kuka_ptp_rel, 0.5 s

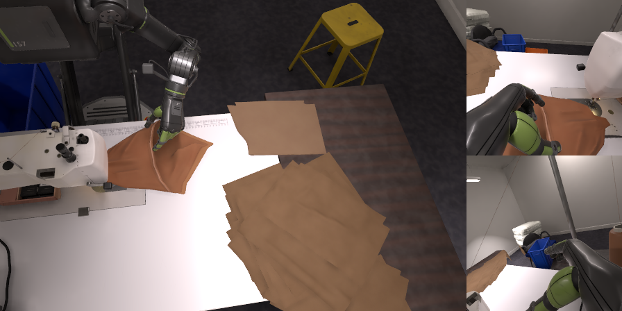R joints 48 31 -19 92 82 -57 33, 587 -108 246, 2 89 -45, 96 10 25, 96, tips 15 -12 123, 21 106 124, 4 106 125, -13 107 122, -28 104 102. L joints -12 36 34 135 68 -81 41, 366 291 93, 15 -63 -76, -97 -24 0, 45, tips 15 -6 125, 16 -88 126, 6 -44 74, -10 -40 66, -21 -39 60. Torso joints 298. Camera 834 410 909, -42 12 -90, 14 99 7

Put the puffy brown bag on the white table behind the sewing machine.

L: PTP_REL {A1 -0.68, A2 -5.90, A3 -12.92, A4 -1.35, A5 -12.97, A6 6.87, A7 -1.20}
L: GRIP(45.1)
